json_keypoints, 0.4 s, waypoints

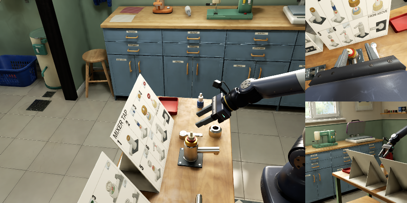R 414 -165 983, 77 -9 -63, -11 -99 1, 55. Camera 501 655 1649, 9 -81 -58, -100 -7 -6
{"arm": {"points": [321.3, -154.0, 1059.2, 417.8, -127.8, 983.0, 409.5, -201.9, 983.5]}}

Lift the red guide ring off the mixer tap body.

{"arm": {"points": [349.6, -116.3, 1035.9, 447.4, -91.7, 960.9, 437.4, -165.6, 960.8]}}
